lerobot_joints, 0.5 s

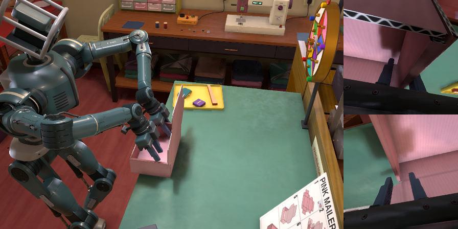R joints 112 32 -117 106 -102 62 -103, 525 -121 970, 43 1 -90, -2 100 0, 36. L joints 100 30 -119 107 -123 62 -90, 522 113 894, 51 2 -86, 0 100 3, 30. Torso joints 384. Base. Camera 765 -1011 1848, -16 78 -60, 98 20 -1
{"right_j1.pos": 111.9, "right_j2.pos": 31.8, "right_j3.pos": -117.4, "right_j4.pos": 105.9, "right_j5.pos": -102.0, "right_j6.pos": 62.4, "right_j7.pos": -103.1, "right_grip.pos": 33, "left_j1.pos": 100.1, "left_j2.pos": 29.7, "left_j3.pos": -118.5, "left_j4.pos": 107.3, "left_j5.pos": -122.8, "left_j6.pos": 62.3, "left_j7.pos": -89.8, "left_grip.pos": 27, "t1.pos": 384.2, "forward.pos": 0.0, "left.pos": 0.0, "turn_left.pos": 0.0}

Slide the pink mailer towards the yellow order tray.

{"right_j1.pos": 104.0, "right_j2.pos": 31.7, "right_j3.pos": -123.2, "right_j4.pos": 106.9, "right_j5.pos": -119.7, "right_j6.pos": 56.3, "right_j7.pos": -92.4, "right_grip.pos": 7, "left_j1.pos": 99.9, "left_j2.pos": 29.6, "left_j3.pos": -118.5, "left_j4.pos": 107.1, "left_j5.pos": -122.6, "left_j6.pos": 62.4, "left_j7.pos": -89.7, "left_grip.pos": 7, "t1.pos": 384.6, "forward.pos": 0.0, "left.pos": 0.1, "turn_left.pos": 0.0}
